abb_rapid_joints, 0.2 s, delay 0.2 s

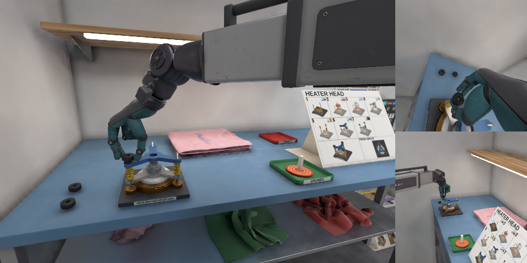R joints -43 87 101 15 -53 -25, 504 506 118, -1 -1 -100, 45 89 -1, 33, tips 15 24 122, 24 72 123, 6 71 123, -8 31 78, -18 32 70. Torso joints 715. Base. Camera 68 422 291, 95 -18 -26, -18 -98 2
MoveAbsJ [-43.5,86.5,101.2,15.2,-53.0,-25.3], vmax, fine, tool0;
g_MoveTo 32.6;
Set_thumb [15.1,23.8,122.0];
Set_index [23.7,71.6,122.8];
Set_middle [6.3,71.2,122.7];
Set_ring [-8.4,31.2,78.1];
Set_little [-18.3,32.5,69.8];
Set_torso [714.8];
Set_base [0.0,0.0,0.0];

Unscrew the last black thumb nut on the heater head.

MoveAbsJ [-53.0,86.6,104.5,-26.0,-59.6,47.5], vmax, fine, tool0;
g_MoveTo 32.5;
Set_thumb [15.1,23.9,122.0];
Set_index [23.6,71.1,123.3];
Set_middle [6.3,70.7,122.8];
Set_ring [-8.3,31.3,78.1];
Set_little [-17.9,32.5,69.5];
Set_base [0.1,0.0,0.0];
